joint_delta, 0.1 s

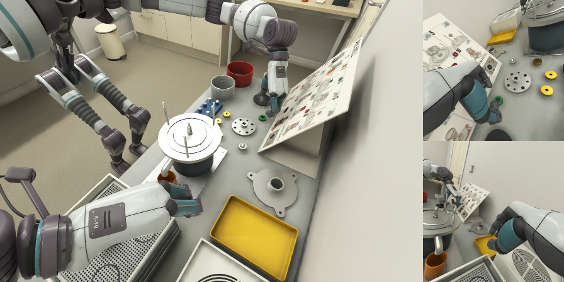R joints -38 115 68 83 154 -41 -52, 857 -357 180, 15 46 -87, 69 58 43, 15, tips 21 40 153, 30 75 154, 6 75 154. L joints 110 41 -69 83 89 -63 -11, 876 140 50, -8 -6 -99, -65 76 0, 25, tips 24 -27 133, 25 -90 135, 8 -54 93. Torso joints 285. Base. Camera 978 -442 540, -31 55 -77, 86 50 1

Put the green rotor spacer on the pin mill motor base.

R501500500500500500501500t500500500i500500500m500500500 L486501489497498526494499t500500500i500500500m500500500 B500500500
